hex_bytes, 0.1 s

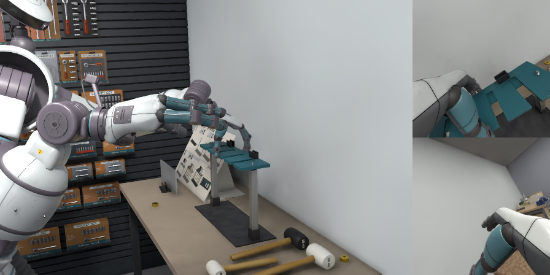R -24 160 837, 84 34 42, 53 -34 -78, 119, tips 21 -14 152, 30 130 154, 6 130 155. L 80 411 1588, 1 100 2, -93 2 -36, 101, tips 21 2 153, 30 -119 155, 6 -120 155. Base. Camera 693, -1 22 98, 100 4 0

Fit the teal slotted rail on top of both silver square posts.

80080080080080080000080080080080080080080080080080380581B800800800461800800800800800800800800800800800800
